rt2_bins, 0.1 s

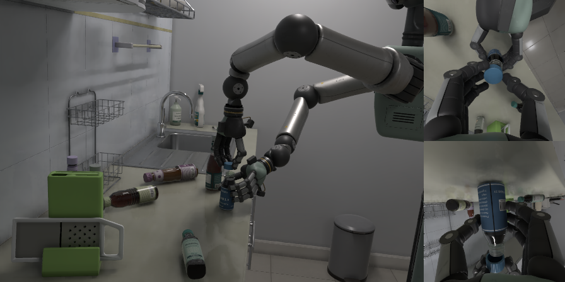R 517 291 64, 44 81 -38, -88 48 1, 39, tips 0 -29 144, 23 27 147, 0 27 147, -23 24 146. L 521 293 157, 0 0 -100, -90 44 0, 30, tips 0 23 145, 23 -17 146, 0 -25 147, -23 -17 145. Base. Camera 97 1441 502, 38 -90 -22, -91 -41 6

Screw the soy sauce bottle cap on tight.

0 128 128 128 128 128 128 206 128 128 128 128 128 128 128 128 128 128 128 128 128 128 128 128 128 128 225 128 128 128 128 128 128 128 128 128 128 128 128 128 128 128
